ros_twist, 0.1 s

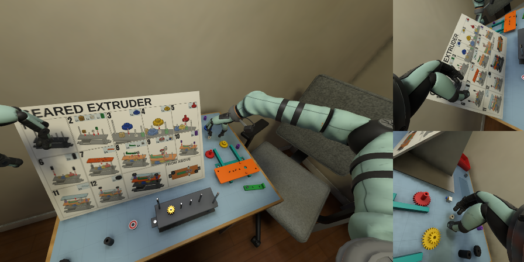R 583 -300 48, 0 0 -100, 57 82 0, 26, tips 13 19 104, 20 58 105, 5 59 105. L 463 160 254, 1 0 -100, -76 65 -1, 28, tips 13 -19 104, 20 -60 106, 5 -60 105. Base. Head -21 29. Camera 236 -34 482, 63 -32 -71, -35 -93 11

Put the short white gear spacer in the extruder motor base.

right_twist: {linear: {x: 0.037, y: 0.025, z: -0.014}, angular: {x: -0.01, y: 0.00, z: 0.21}}
right_gripper: {position: 0.026}
right_thumb: {thumb_x: 0.000, thumb_y: 0.000, thumb_z: 0.000}
right_index: {index_x: 0.000, index_y: 0.015, index_z: -0.007}
right_middle: {middle_x: 0.000, middle_y: 0.000, middle_z: 0.000}
left_twist: {linear: {x: 0.000, y: 0.000, z: 0.000}, angular: {x: 0.00, y: 0.00, z: 0.00}}
left_gripper: {position: 0.028}
left_thumb: {thumb_x: 0.000, thumb_y: 0.000, thumb_z: 0.000}
left_index: {index_x: 0.000, index_y: 0.000, index_z: 0.000}
left_middle: {middle_x: 0.000, middle_y: 0.000, middle_z: 0.000}
cmd_vel: {linear: {x: 0.000, y: 0.000}, angular: {z: 0.00}}
head: {pan: 0.00, tilt: 0.00}
